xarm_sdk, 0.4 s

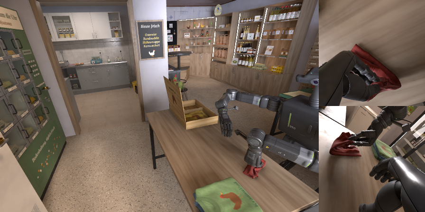R 500 -185 902, 12 29 -95, 35 88 31, 62, tips 15 8 124, 21 85 125, 4 85 125, -12 86 121, -28 88 109. L 481 38 867, -77 -19 -61, -59 -14 80, 0, tips 15 -36 125, 22 -51 126, 4 -51 126, -13 -47 122, -27 -49 109. Base. Camera 1169 528 1543, -23 -88 -42, -96 28 -6
right.set_servo_cartesian([499.9, -185.4, 902.3, 161.9, 0.1, 158.3])
right.set_gripper_position(550)
right.move_thumb(14.7, 8.1, 124.3)
right.move_index(20.9, 85.2, 125.3)
right.move_middle(4.5, 85.3, 124.9)
right.move_ring(-12.4, 85.7, 121.5)
right.move_little(-27.8, 88.1, 109.5)
left.set_servo_cartesian([481.1, 37.6, 867.0, 127.2, -0.3, -76.4])
left.set_gripper_position(0)
left.move_thumb(14.7, -35.8, 125.1)
left.move_index(22.1, -50.6, 125.8)
left.move_middle(3.9, -50.7, 125.8)
left.move_ring(-12.9, -47.2, 121.9)
left.move_little(-27.2, -48.6, 109.3)
base.move(0.0, 0.0, 0.0)

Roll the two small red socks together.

right.set_servo_cartesian([499.9, -185.2, 902.3, 161.9, 0.1, 158.3])
right.move_thumb(15.1, 7.3, 124.2)
right.move_index(21.0, 84.4, 125.5)
right.move_ring(-12.3, 85.6, 122.0)
right.move_little(-27.7, 88.3, 109.4)
left.set_servo_cartesian([496.6, 43.5, 852.2, 126.9, -0.1, -72.9])
left.move_thumb(16.5, -54.2, 118.6)
left.move_index(20.0, -40.4, 122.0)
left.move_middle(4.4, -45.7, 123.3)
left.move_ring(-12.9, -47.6, 121.6)
left.move_little(-27.1, -48.5, 109.3)
base.move(0.0, -0.2, 0.0)
